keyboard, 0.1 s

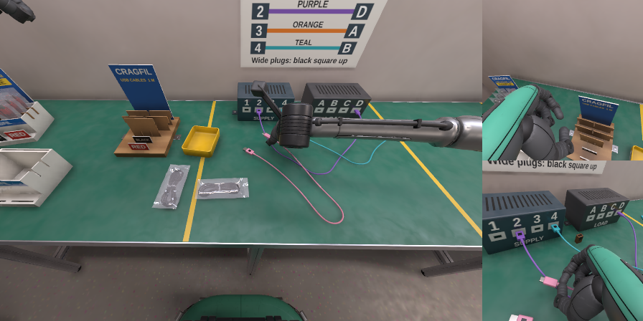R 94 349 377, -32 89 33, 72 0 70, 0, tips 18 40 107, 19 51 108, 7 45 63, -10 43 56, -22 42 51. L -336 67 354, 34 90 26, 63 -1 -78, 5, tips 17 -32 107, 18 -61 108, 6 -44 74, -10 -40 66, -22 -39 59. Base. Head 0 35. Camera 388, 0 76 65, 100 0 0

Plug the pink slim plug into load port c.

R> d8 r13 w2 e2
